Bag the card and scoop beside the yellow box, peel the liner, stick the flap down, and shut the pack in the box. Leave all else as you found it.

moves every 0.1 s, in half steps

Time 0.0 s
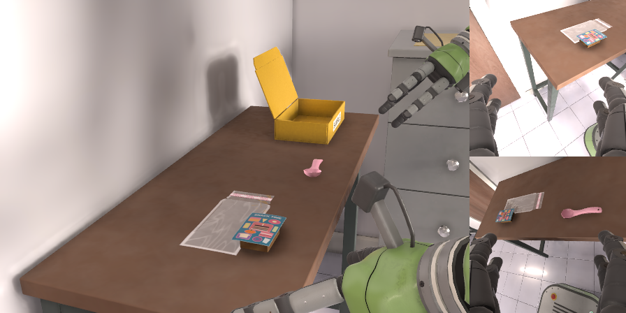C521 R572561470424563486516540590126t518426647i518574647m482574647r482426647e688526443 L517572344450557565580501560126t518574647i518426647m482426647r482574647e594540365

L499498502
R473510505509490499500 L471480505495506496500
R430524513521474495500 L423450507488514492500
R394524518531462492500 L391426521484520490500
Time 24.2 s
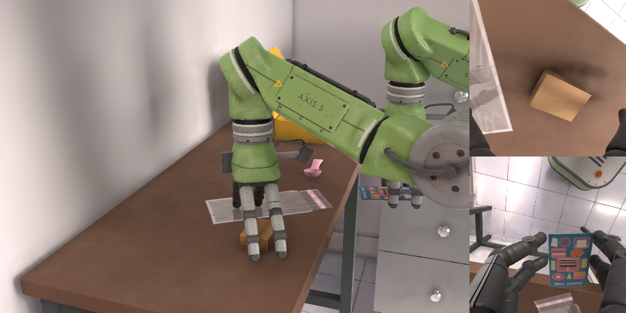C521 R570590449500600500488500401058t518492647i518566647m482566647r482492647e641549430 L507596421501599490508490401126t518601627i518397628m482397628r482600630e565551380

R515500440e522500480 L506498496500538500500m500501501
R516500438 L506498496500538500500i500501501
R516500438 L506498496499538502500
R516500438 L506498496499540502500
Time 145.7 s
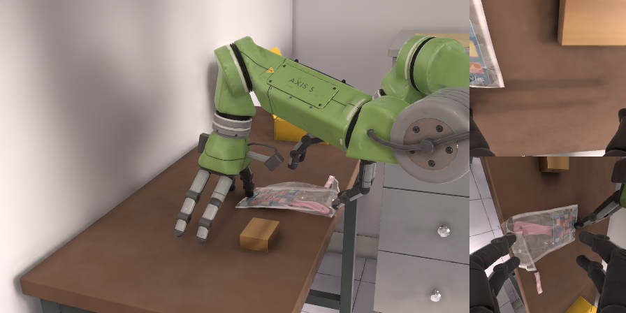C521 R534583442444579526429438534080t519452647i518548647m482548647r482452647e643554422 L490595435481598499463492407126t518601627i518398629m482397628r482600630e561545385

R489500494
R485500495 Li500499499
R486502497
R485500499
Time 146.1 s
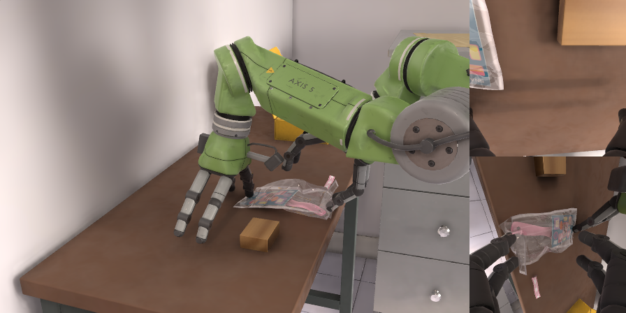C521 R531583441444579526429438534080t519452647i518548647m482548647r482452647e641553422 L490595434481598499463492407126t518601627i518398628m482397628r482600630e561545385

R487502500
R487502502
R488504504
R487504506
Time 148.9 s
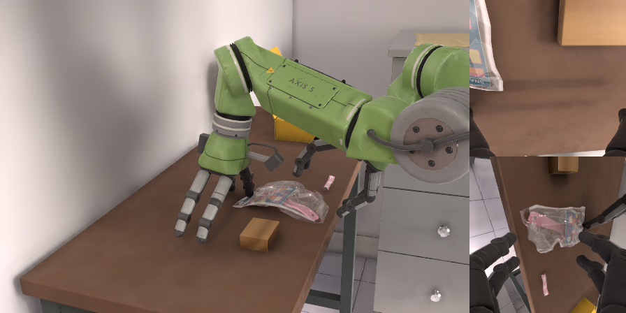C521 R536585440444579526429438534079t519452647i518548647m482548647r482452647e646555422 L490595435481598499463492407126t518601627i518397628m482397628r482600630e561545385

R505500498t500496500i500503500m500503500r500497500 Li500501500
R514506484500498500500t500491500i500509500m500509500r500491500 L503496499
R525514471500496500500t500486500i500514500m500514500r500486500 L503496499i500498499
R532518463500494500500t500484500i500517500m500517500r500483500 L503494499
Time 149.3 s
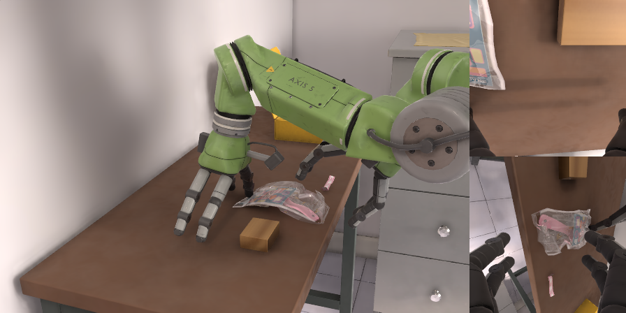C521 R539587436444579525428438533102t519441647i518558647m482559647r482441647e649556421 L490595434481598499463492407126t518601627i518398629m482397628r482600630e561545385

R533518461500494500500t500482500i500518500m500517500r500482500 L502492501i500498498
R532518463500496500500t500489500m500512500 L502488501
R532518463500496500500t500494500 L503484499i500501500
R528518463500496500500m500502500 L503476499
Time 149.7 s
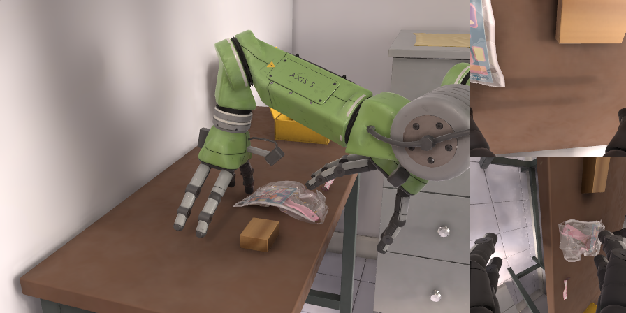C521 R545591429443579524428438531126t519427647i518574647m482574647r482426647e656558420 L490593435481598499463491407126t518601627i518399630m482397628r482600630e561544386

R524518462500496500500 L503468499i500498499
R518518462 L504464499
R511518464500498500500 L509468499500504500500
R504510476 L516472497502516505500
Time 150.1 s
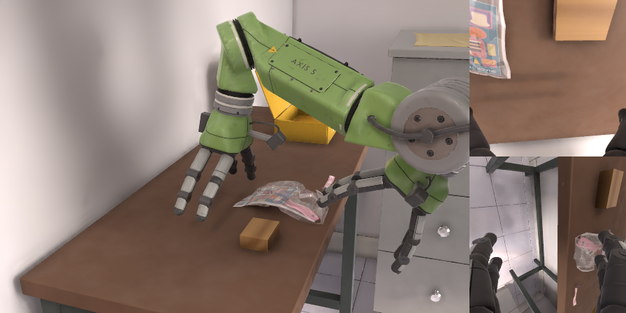C521 R548595421443579523427438529126t519426647i518574647m482574647r482426647e659559419 L492586434480598499461492408126t518601627i518397629m482397628r482600630e561542386

L521478495504530508500
R503498499 L527482495506536508500
L529484495506536508500
L533488497506536508500
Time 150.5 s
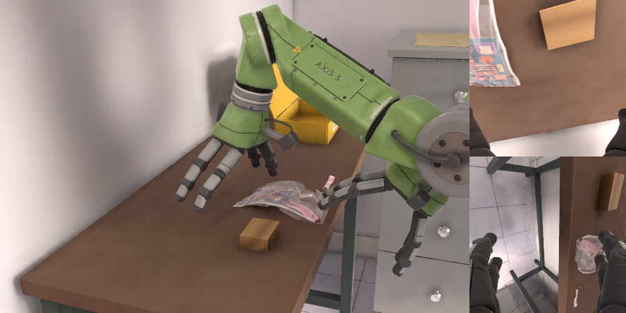C521 R548595420443579523427438529126t519426647i518574647m482574647r482426647e659559419 L497582434475596509440492421126t518601627i518397629m482397628r482600630e566548381

L539492499504536508500
L547500500504536506500
L551504501505536504500
L550510503505536504500
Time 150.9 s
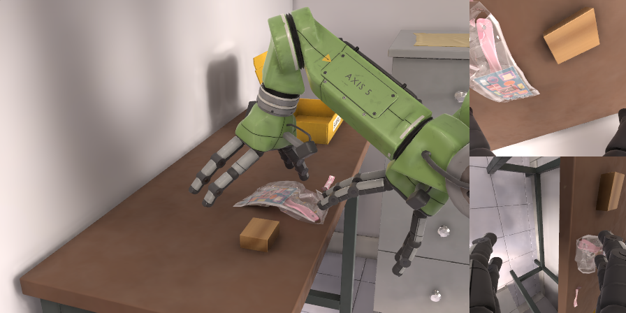C521 R548595420443579523427438529126t519426647i518574647m482574647r482426647e659559419 L506583434474595519421491439126t518601627i518397629m482397628r482600630e574554376

L545512503503534503500
L533516503502522501500
L516520502
L504524501
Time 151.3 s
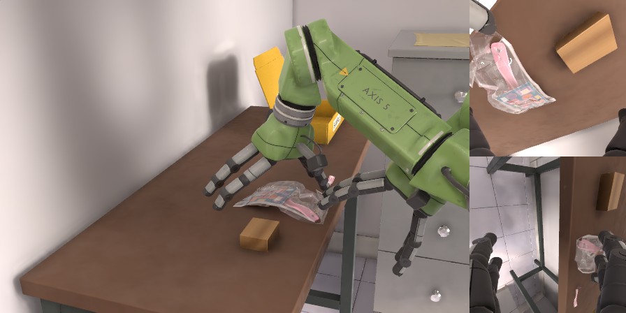C521 R548595420443579523427438529126t519426647i518574647m482574647r482426647e659559419 L511586435476594524414491450126t518601627i518397629m482397628r482600630e578558372

L500524500500500500500
L496520501
L493516502
L490510505
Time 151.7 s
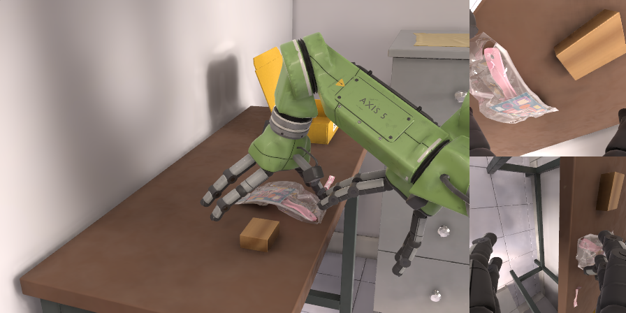C521 R548595420443579523427438529126t519426647i518574647m482574647r482426647e659559419 L510591435477594524414491450126t518601627i518397629m482397628r482600630e578559372

L490510505
L490508505
L492508504
L495508502
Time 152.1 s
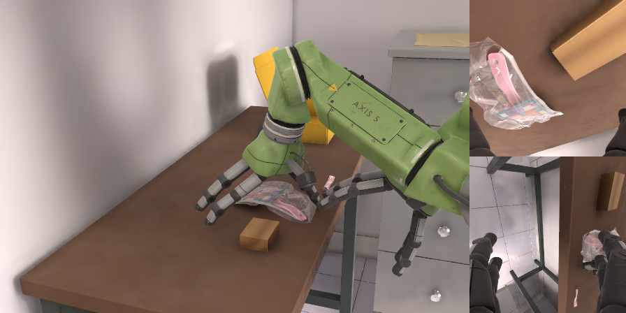C521 R548595420443579523427438529126t519426647i518574647m482574647r482426647e659559419 L508593436477594524414491450126t518601627i518397629m482397628r482600630e577559373

L496508501
L497510501
L499510502
L500506500
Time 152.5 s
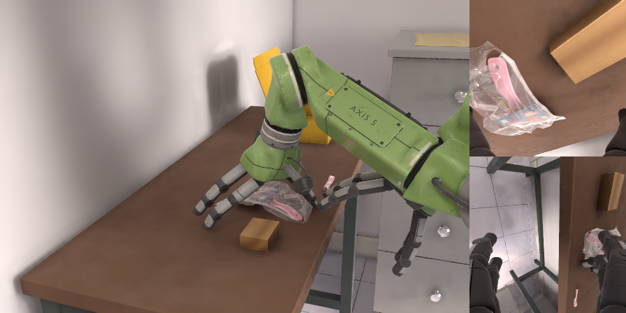C521 R548595420443579523427438529126t519426647i518574647m482574647r482426647e659559419 L507595437477594524414491450126t518601627i518397628m482397628r482600630e577559373

hold
L503502499
Li500502501
hold
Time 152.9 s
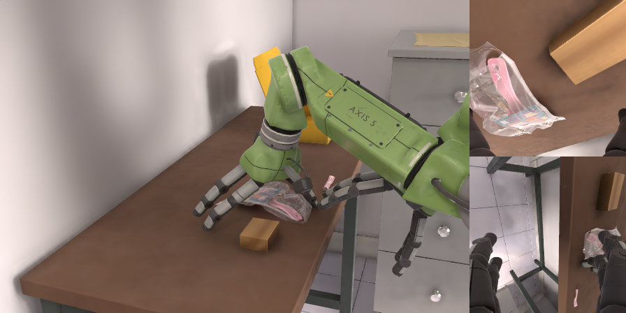C521 R548595420443579523427438529126t519426647i518574647m482574647r482426647e659559419 L507595437477594524414492450126t518601627i518397628m482397628r482600630e576559373

Re500502500 Le503492497
Li500502501
hold
R502492507 L503496499
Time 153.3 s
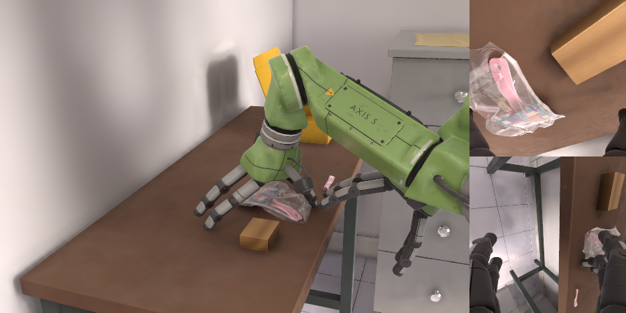C521 R548595420443579523427438529126t519426647i518574647m482574647r482426647e659559419 L507595437477594524414492450126t518601627i518398629m482397628r482600630e577558373

R503478516 L504490499
R503470522 L506480500
R505468523 L509472499i500498498
R505478517 L509464499i500497498
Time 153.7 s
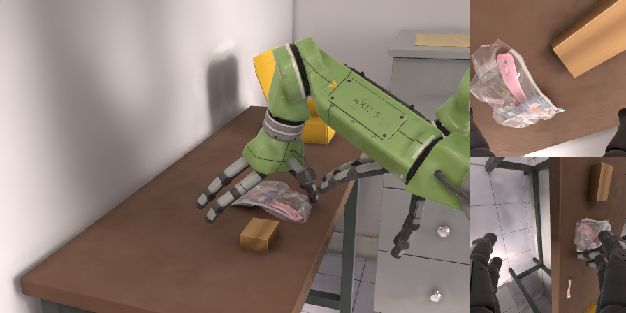C521 R549589425442579523427438529126t519426647i518574647m482574647r482426647e659558420 L508591436476594524414491449126t518601627i518401631m482397628r482600630e577557373

R502490505 L507458498
L501460498
L494466500
L478478503
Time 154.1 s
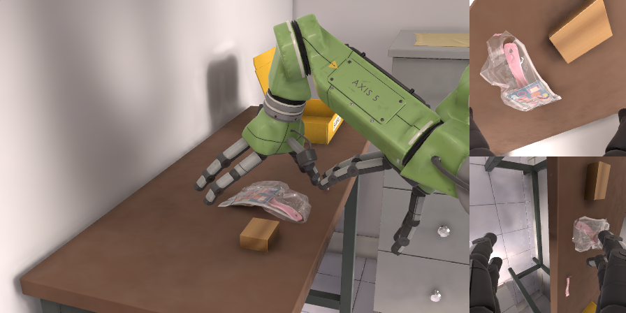C521 R549589425443579523427438529126t519426647i518574647m482574647r482426647e659558420 L507583437476594524414491450126t518601627i518398629m482397628r482600630e576555374

L463488504
L454494505
L452494504
L454496505
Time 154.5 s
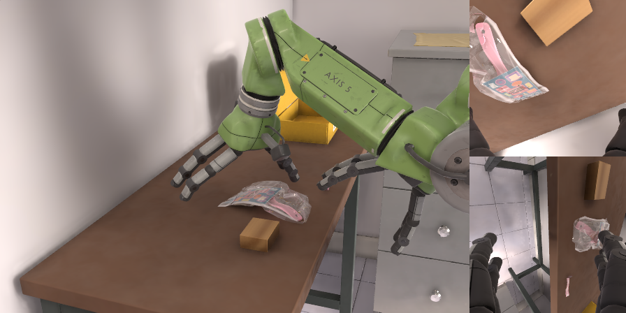C521 R549589425443579523427438529126t519426647i518574647m482574647r482426647e659558420 L498583438477594524414491450126t518601627i518398629m482397628r482600630e569551377

L454496505
L469496504
hold
hold
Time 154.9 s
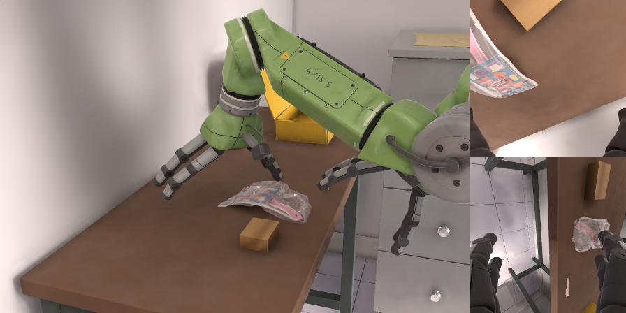C521 R549589425443579523427438529126t519426647i518574647m482574647r482426647e659558420 L492582438477594524414491450126t518601627i518398629m482397628r482600630e564548379

hold
hold
R502502511 L516500484500486500500
R503504522 L530502468499472497500
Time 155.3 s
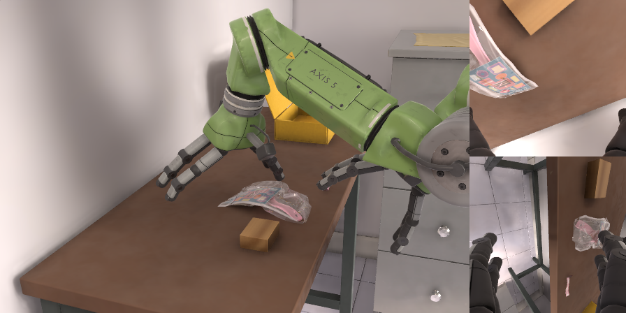C521 R549590427443579523427438529126t519426647i518574647m482574647r482426647e659558420 L494583436475594522418491444126t518601627i518398629m482397628r482600630e566549378

R505506529 L539504461499466497500
R505504527 L539500461499464497500
R503506529 L539502461497464497500
R503506529 L539502463497466497500
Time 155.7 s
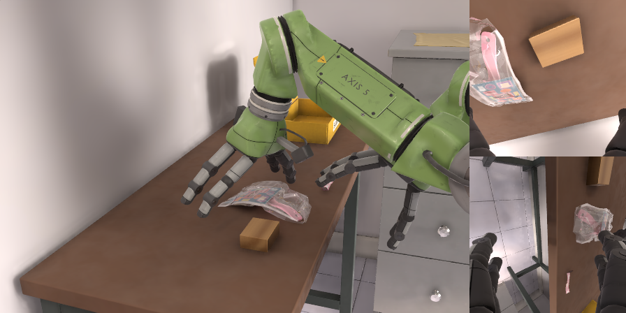C521 R549591433443579523427438529126t519426647i518574647m482574647r482426647e660558421 L502583428472595514434492425126t518601627i518398629m482397628r482600630e573552374

R503506529 L537504462497466497500
R503506527 L537504462496466499500
R500506525 L537504462496466499500
R498508523 L536504464499466497500
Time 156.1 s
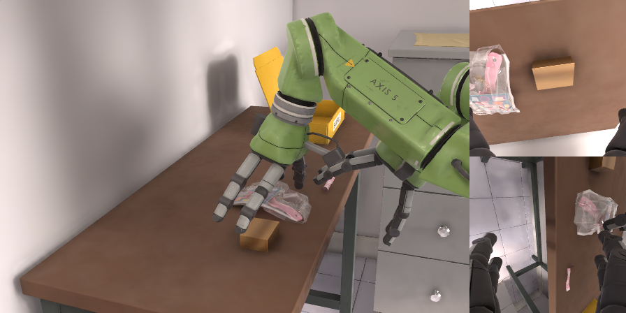C521 R549592438443579523427438529126t519426647i518574647m482574647r482426647e661559422 L509584420471595506455491411126t518601627i518398629m482397628r482600630e580554370

R496506518 L526510473499474497500
R496506511 L516518484499486497500
R493506508 L506526494
R494508506 L503530497
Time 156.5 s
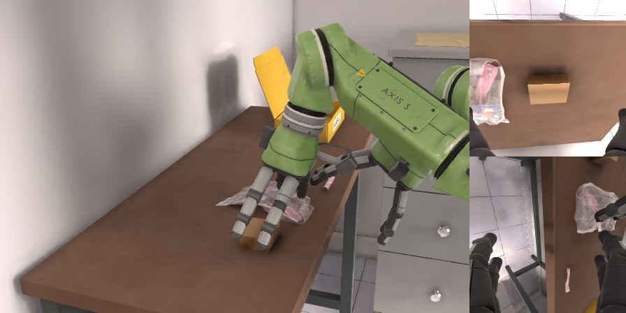C521 R548594441443579523427438529126t519426647i518574647m482574647r482426647e659559422 L512588417471596503463492407126t518601627i518398629m482397628r482600630e583555367

R492508506 L503526499
R492506504 L503520499
R492506504 L502516501
R492508504 L503516499
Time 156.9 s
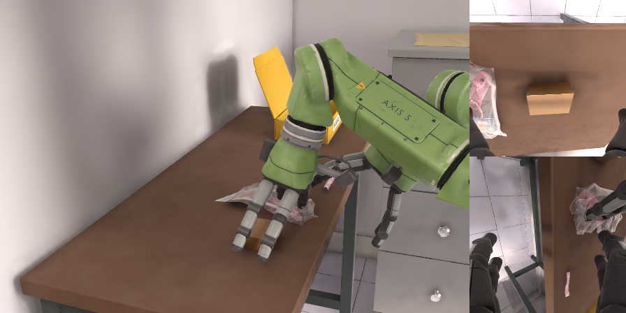C521 R546596442443579523427438529126t519426647i518574647m482574647r482426647e658559422 L512593417472596503463492407126t518601627i518397628m482397628r482600630e584557367

R490508505 L502516501m500501500
R490508505 L501514498
R494512504 L501508498
R497514501 L503504499
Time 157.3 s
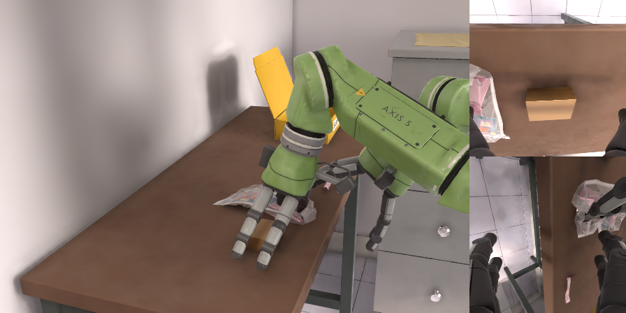C521 R544598443443579523427438529126t519426647i518574647m482574647r482426647e656560423 L512595417472596504463493407126t518601627i518397628m482398629r482600630e584558366

R497516501
R497516501
R497514503 Li500501501m500499499
R495512502
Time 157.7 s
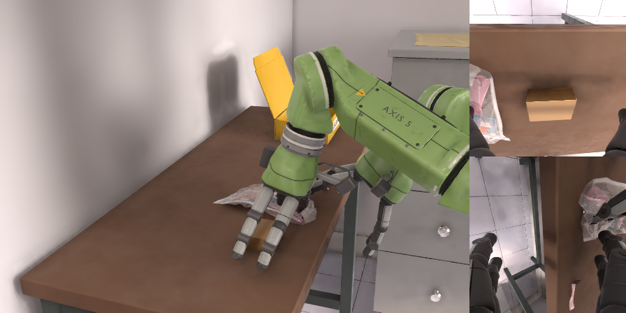C521 R543602443443579523427438529126t519426647i518574647m482574647r482426647e655560423 L512595417472596504463493407126t518601627i518397628m482399629r482600630e584558366

R493512502
R493512502
R496512501 Li500502501m500498499
R497512501
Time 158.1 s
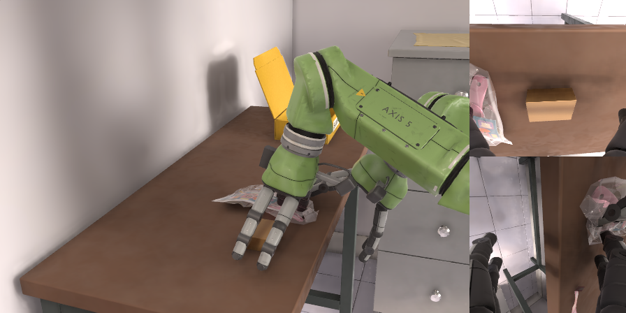C521 R541604444442579523427438529126t519426647i518575647m482574647r482426647e654561423 L512595417472596504463493407126t518601627i518398629m482397628r482600630e584558366

R497512501i500499500 L503500499497500501500m500499499
R500512500 L501502498m500501500
R500508500
Rm500499500
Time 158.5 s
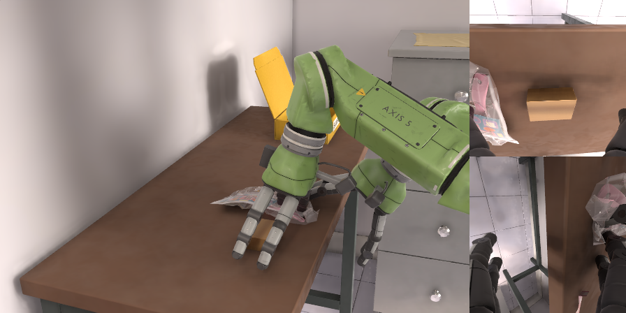C521 R541606444442578523427438529126t519426647i518576646m482575647r482426647e654561423 L512595417472596504463493407126t518601627i518399629m482399629r482600630e584558366

Ri500496501 Li500499499m500499499
R503502499m500498500
Ri500496502 Lm500498499
Ri500495502 L501498498i500499499m500498499
Rm500497501 L503494499i500499499
Ri500494502 L503492499m500501500
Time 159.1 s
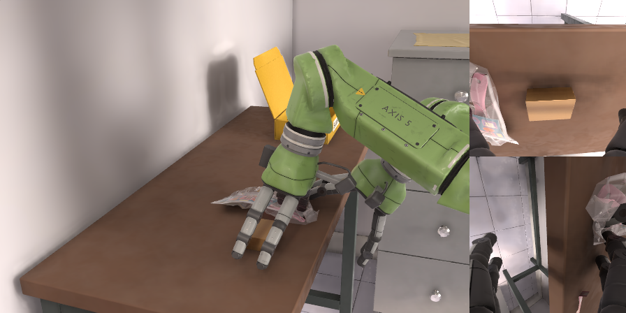C521 R541606444442578523427438529126t519426647i518576646m482575646r482426647e654561423 L512595417472596503463492407126t518601627i518399629m482397628r482600630e584558366

L502490501
Ri500494503 L500484500
Ri500494503m500497502 L499476502i500499499
Ri500493503 L499470502
